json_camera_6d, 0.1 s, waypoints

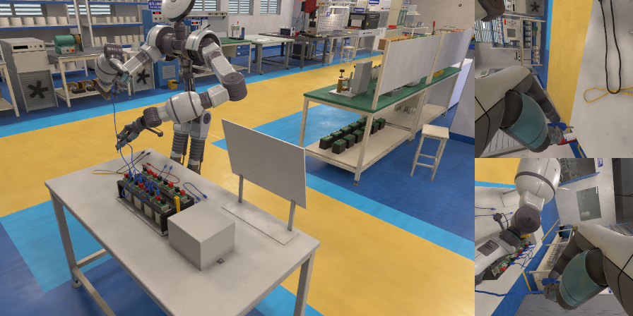R -604 -335 1642, -27 93 -25, 87 12 -47, 0, tips 23 42 153, 24 70 154, 9 56 78. L -622 -69 1722, -66 75 -11, 54 36 -76, 0, tips 20 -41 153, 25 -68 155, 9 -54 81. Base. Camera 920, 3 -90 -44
{"right": {"position": [-0.604, -0.335, 1.642], "rotation": [0.407, 0.344, 0.846, 0.873, 0.125, -0.471], "gripper": 0.000, "thumb": [0.023, 0.042, 0.153], "index": [0.024, 0.070, 0.154], "middle": [0.009, 0.056, 0.078]}, "left": {"position": [-0.622, -0.069, 1.722], "rotation": [0.523, 0.557, 0.645, 0.544, 0.364, -0.756], "gripper": 0.000, "thumb": [0.020, -0.041, 0.153], "index": [0.025, -0.068, 0.155], "middle": [0.009, -0.054, 0.081]}, "base": [0.000, 0.000, 0.000]}

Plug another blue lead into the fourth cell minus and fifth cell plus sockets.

{"right": {"position": [-0.604, -0.335, 1.642], "rotation": [0.402, 0.344, 0.849, 0.875, 0.128, -0.467], "gripper": 0.000, "thumb": [0.024, 0.054, 0.150], "index": [0.026, 0.059, 0.151], "middle": [0.009, 0.056, 0.078]}, "left": {"position": [-0.622, -0.068, 1.721], "rotation": [0.523, 0.557, 0.645, 0.538, 0.370, -0.757], "gripper": 0.002, "thumb": [0.020, -0.039, 0.153], "index": [0.025, -0.070, 0.155], "middle": [0.009, -0.054, 0.083]}, "base": [0.000, 0.000, -0.001]}
